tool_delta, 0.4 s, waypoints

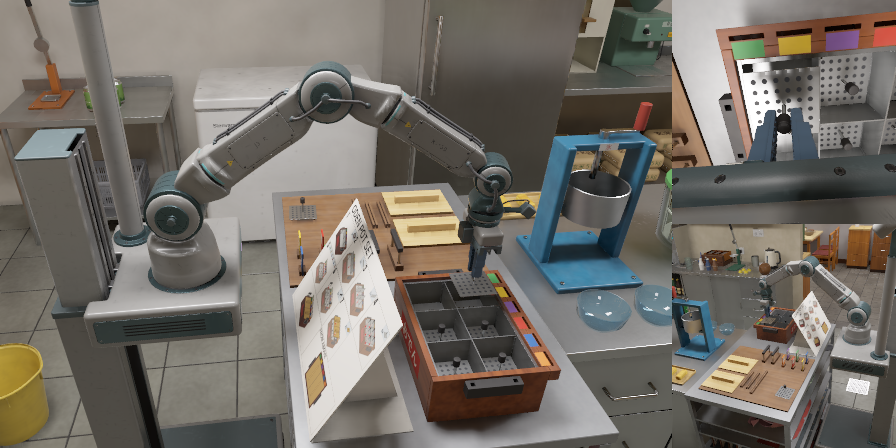R 306 694 954, 0 100 0, 13 0 -99, 13. Base. Camera 859, 1 52 85, 100 -1 0

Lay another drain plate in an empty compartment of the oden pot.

R500501525500500500487 B500500500
